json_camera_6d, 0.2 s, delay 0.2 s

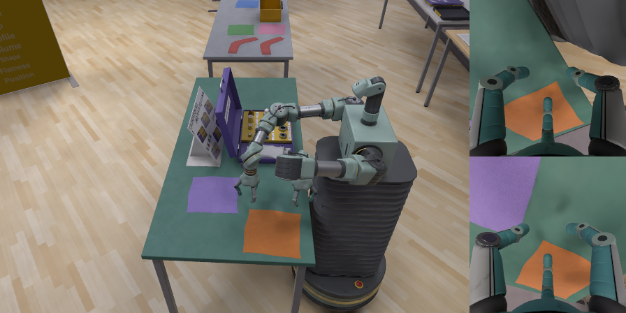R 69 185 1752, -2 76 65, 99 11 -11, 68, tips 0 -42 146, 36 21 147, -36 21 147. L 318 202 1716, 8 78 63, 98 4 -18, 68, tips 0 42 147, 36 -21 146, -36 -21 146. Base. Camera 1354, -4 -75 -66
{"right": {"position": [0.069, 0.185, 1.752], "rotation": [0.155, -0.637, 0.756, 0.988, 0.115, -0.106], "gripper": 0.068, "thumb": [0.000, -0.042, 0.146], "index": [0.036, 0.021, 0.147], "middle": [-0.036, 0.021, 0.147]}, "left": {"position": [0.318, 0.202, 1.716], "rotation": [0.160, -0.631, 0.760, 0.984, 0.037, -0.176], "gripper": 0.068, "thumb": [0.000, 0.042, 0.147], "index": [0.036, -0.021, 0.146], "middle": [-0.036, -0.021, 0.146]}, "base": [0.000, 0.000, 0.000]}

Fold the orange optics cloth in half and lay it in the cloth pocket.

{"right": {"position": [0.069, 0.185, 1.751], "rotation": [0.155, -0.635, 0.757, 0.988, 0.115, -0.106], "gripper": 0.068, "thumb": [0.000, -0.042, 0.146], "index": [0.036, 0.021, 0.147], "middle": [-0.037, 0.021, 0.147]}, "left": {"position": [0.319, 0.202, 1.716], "rotation": [0.160, -0.630, 0.760, 0.984, 0.038, -0.176], "gripper": 0.068, "thumb": [0.000, 0.042, 0.146], "index": [0.036, -0.021, 0.146], "middle": [-0.036, -0.021, 0.146]}, "base": [-0.001, 0.062, 0.000]}
